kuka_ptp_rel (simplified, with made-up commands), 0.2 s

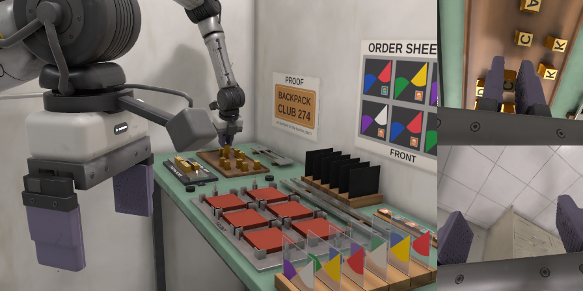R joints 5 47 4 105 50 -108 9, 410 -485 1169, 0 0 -100, 0 -100 0, 94. L joints 11 82 -81 94 51 -43 -9, 136 609 961, -22 26 -94, 74 67 1, 16. Torso joints 649. Base. Camera 626 -766 1326, -34 91 -25, 94 35 -2

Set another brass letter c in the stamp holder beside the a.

R: PTP_REL {A1 0.06, A2 -0.03, A3 -0.05, A4 -0.01, A5 -0.01, A6 -0.01, A7 0.03}
L: PTP_REL {A1 -2.14, A2 1.65, A3 -0.47, A4 8.84, A5 -7.42, A6 -3.17, A7 10.34}
L: GRIP(0.1)
